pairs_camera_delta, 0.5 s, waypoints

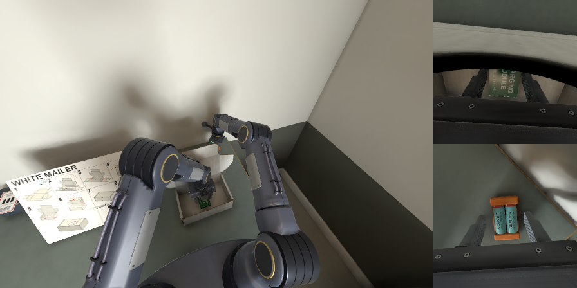R -19 17 1020, -19 60 77, 38 -68 62, 62. L -63 261 806, 0 68 73, 94 -26 24, 57. Base. Camera 788, 0 -68 -74

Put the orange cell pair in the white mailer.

R: position x=+0 y=+4 z=+4 rotation rx=+0.1 ry=+0.0 rz=+0.0 grip=-3 | L: position x=+0 y=+0 z=+0 | base forward=+0 left=+0 turn_left=+0.0
